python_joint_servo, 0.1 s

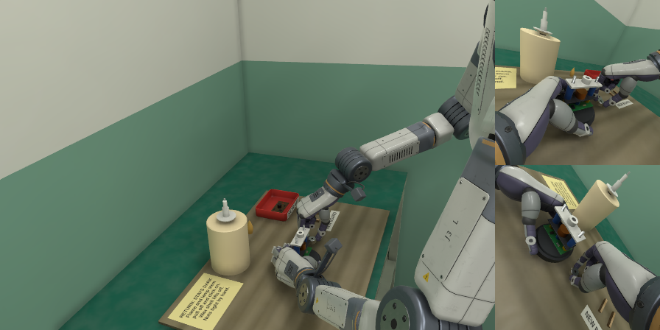R joints 9 36 -47 98 20 -42 19, 448 -148 37, 1 0 -100, 87 50 1, 5, tips 15 33 124, 16 63 125, 7 44 69, -10 40 62, -21 39 56. L joints 15 19 -62 67 1 15 83, 445 -64 35, -2 -87 -50, -97 14 -20, 80, tips 16 2 125, 20 -86 127, 5 -101 125, -13 -104 121, -27 -96 106. Torso joints 868. Base. Camera 181 748 696, 40 -81 -43, -91 -42 -6
right.servo_j([0.159, 0.635, -0.813, 1.715, 0.348, -0.741, 0.331])
right.gripper.move(0.005)
right.move_thumb(0.015, 0.033, 0.124)
right.move_index(0.016, 0.063, 0.125)
right.move_middle(0.007, 0.044, 0.069)
right.move_ring(-0.010, 0.040, 0.062)
right.move_little(-0.021, 0.039, 0.056)
left.servo_j([0.261, 0.328, -1.075, 1.166, 0.024, 0.260, 1.452])
left.gripper.move(0.080)
left.move_thumb(0.016, 0.002, 0.125)
left.move_index(0.020, -0.086, 0.127)
left.move_middle(0.005, -0.101, 0.125)
left.move_ring(-0.013, -0.104, 0.121)
left.move_little(-0.027, -0.096, 0.106)
torso.move(0.868)
base.move(0.000, 0.000, 0.000)

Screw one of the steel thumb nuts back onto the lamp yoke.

right.servo_j([0.174, 0.662, -0.793, 1.837, 0.366, -0.852, 0.355])
right.gripper.move(0.000)
right.move_thumb(0.016, 0.046, 0.120)
right.move_index(0.017, 0.049, 0.121)
right.move_middle(0.007, 0.044, 0.067)
right.move_ring(-0.010, 0.040, 0.060)
right.move_little(-0.020, 0.039, 0.054)
left.servo_j([0.265, 0.327, -1.078, 1.164, 0.025, 0.259, 1.456])
left.gripper.move(0.067)
left.move_thumb(0.013, -0.007, 0.126)
left.move_index(0.020, -0.091, 0.127)
left.move_middle(0.004, -0.094, 0.126)
left.move_ring(-0.012, -0.101, 0.122)
left.move_little(-0.027, -0.095, 0.107)
